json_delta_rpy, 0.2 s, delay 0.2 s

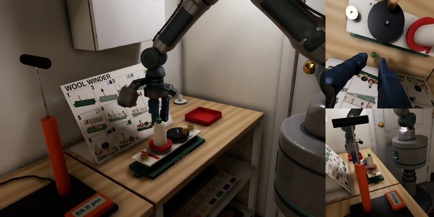R 561 233 88, 0 4 -100, -5 100 4, 32. Base. Camera -129 870 517, 66 -65 -37, -71 -70 -6

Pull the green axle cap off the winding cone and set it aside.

{"arm": {"position": {"x": -22.6, "y": 19.9, "z": 32.6}, "rotation": {"roll": 0.0, "pitch": -0.2, "yaw": 0.4}}}
